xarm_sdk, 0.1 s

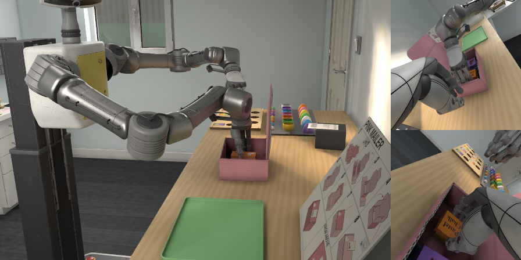R 639 23 882, 9 0 -100, -4 100 0, 44, tips 13 19 134, 25 79 136, 6 79 135, -11 77 131. L 601 195 1002, 6 -16 -98, -36 91 -18, 6, tips 17 -39 134, 25 -61 135, 7 -61 136, -11 -62 131. Base. Camera 755 -1296 1347, -20 94 -28, 98 20 -3
right.set_servo_cartesian([639.1, 23.0, 881.9, 180.0, 5.1, -177.5])
right.set_gripper_position(361)
right.move_thumb(13.4, 18.9, 133.9)
right.move_index(25.2, 79.3, 135.6)
right.move_middle(6.2, 79.0, 135.3)
right.move_ring(-11.4, 76.9, 131.3)
left.set_servo_cartesian([601.3, 195.3, 1002.4, -169.9, -0.1, -158.3])
left.set_gripper_position(49)
left.move_thumb(16.6, -39.1, 134.3)
left.move_index(25.3, -61.2, 135.3)
left.move_middle(6.7, -61.4, 135.8)
left.move_ring(-11.4, -61.8, 131.2)
base.move(0.0, 0.0, 0.0)

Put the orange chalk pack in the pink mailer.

right.set_servo_cartesian([639.0, 23.1, 881.8, 180.0, 5.0, -177.5])
right.set_gripper_position(247)
right.move_thumb(13.4, 19.9, 133.9)
right.move_index(25.2, 78.3, 135.6)
right.move_middle(6.0, 77.1, 135.0)
right.move_ring(-11.4, 75.9, 131.3)
left.set_servo_cartesian([601.3, 195.4, 1002.5, -169.9, -0.1, -158.3])
left.set_gripper_position(137)
left.move_thumb(15.7, -33.1, 134.3)
left.move_index(25.3, -68.2, 135.4)
left.move_middle(6.7, -68.4, 135.7)
left.move_ring(-11.4, -68.8, 131.2)
